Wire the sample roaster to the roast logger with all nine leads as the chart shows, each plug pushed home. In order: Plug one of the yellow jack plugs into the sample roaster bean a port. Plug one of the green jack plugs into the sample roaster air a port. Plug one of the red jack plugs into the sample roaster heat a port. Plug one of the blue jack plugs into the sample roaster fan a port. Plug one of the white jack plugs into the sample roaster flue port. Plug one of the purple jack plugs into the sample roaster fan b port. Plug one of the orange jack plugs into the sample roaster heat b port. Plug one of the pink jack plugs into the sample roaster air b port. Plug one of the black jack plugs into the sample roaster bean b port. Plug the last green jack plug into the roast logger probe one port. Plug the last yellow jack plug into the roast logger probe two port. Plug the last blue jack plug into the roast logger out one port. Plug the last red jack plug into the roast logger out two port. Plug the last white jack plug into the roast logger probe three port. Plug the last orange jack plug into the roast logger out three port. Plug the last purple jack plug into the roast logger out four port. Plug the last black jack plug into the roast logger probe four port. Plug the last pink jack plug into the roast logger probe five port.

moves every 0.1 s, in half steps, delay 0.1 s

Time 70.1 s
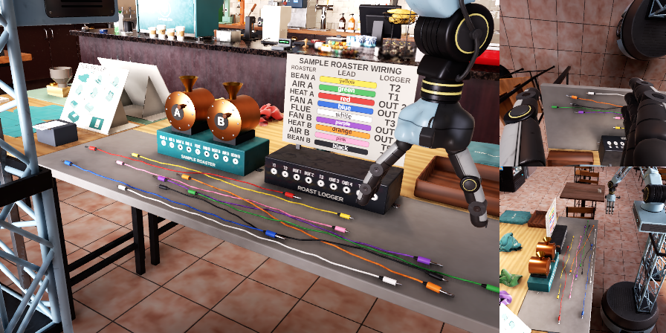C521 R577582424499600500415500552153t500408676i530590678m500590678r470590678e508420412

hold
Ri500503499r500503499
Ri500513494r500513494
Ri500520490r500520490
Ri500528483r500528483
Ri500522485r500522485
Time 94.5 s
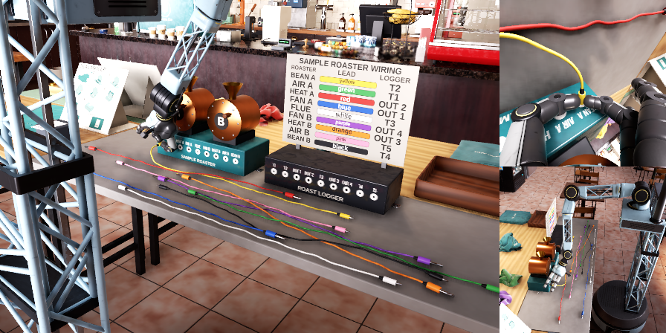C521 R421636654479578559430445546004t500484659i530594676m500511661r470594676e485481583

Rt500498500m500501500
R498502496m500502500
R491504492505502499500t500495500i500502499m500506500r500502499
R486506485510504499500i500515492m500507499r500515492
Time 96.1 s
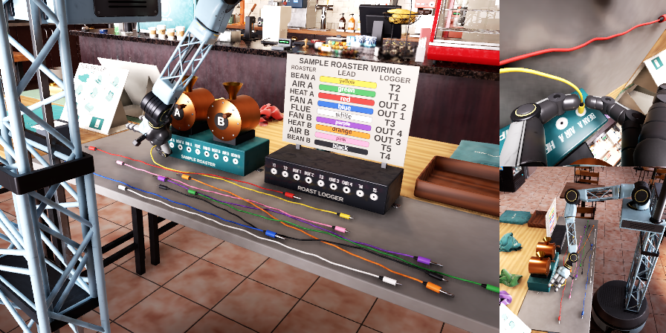C521 R417637650481572567431442543006t500484658i530625656m500513660r470624657e487489581

Rt500501500m500495500
Rt500502498m500495497
Rt500510494i500496503m500484490r500495505
Rt500516490i500493506m500476483r500493506
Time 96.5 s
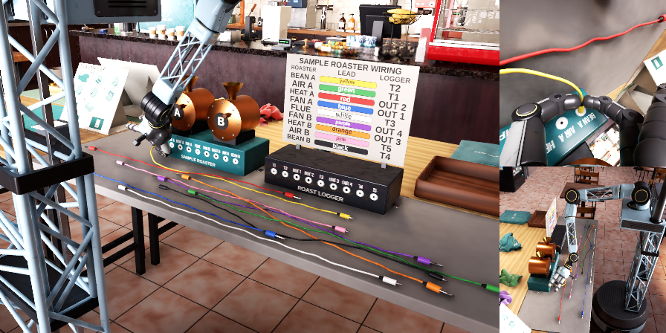C521 R417637650481572567431442543001t500485658i530625657m500509660r470624657e487489581

Rt500518489i500492506m500474481r500493506
Ri500492506r500490508
R504498505i500492506r500494504
R507498511t500515491i500492505m500476484r500495503
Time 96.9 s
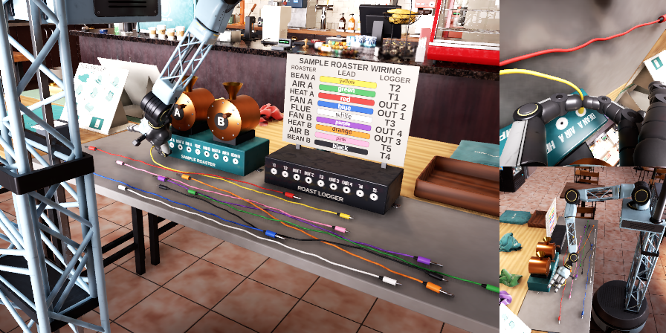C521 R416637649481572567431442543000t500488657i530615665m500508659r470613667e487489581

R510498515i500492505m500477485
R514498520t500512493i500492505m500480488r500496503
R516498524t500510494i500492505m500484490r500496502
R519498527t500508496i500496502m500487493r500499500
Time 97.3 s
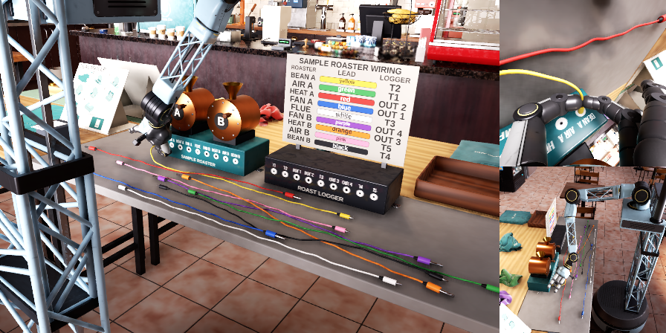C521 R416637650481572566431442543000t500487657i530606671m500508659r470608670e487489581

R519498527t500506497i500501499m500489495r500504497
Rt500507497i500505497m500488494r500502498
R518498525
Rt500508496i500504498m500487493r500499500
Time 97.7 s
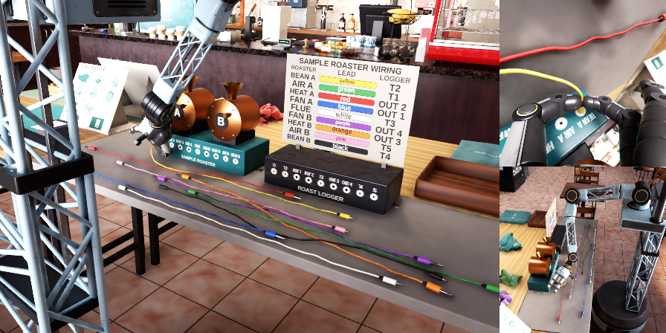C521 R417637650481572566431442543000t500487657i530606671m500509659r470608669e486489581

hold
Rt500509496m500485493
hold
R515498518t500508497m500487494r500502499
R505498508t500502499i500507495m500496498r500508495
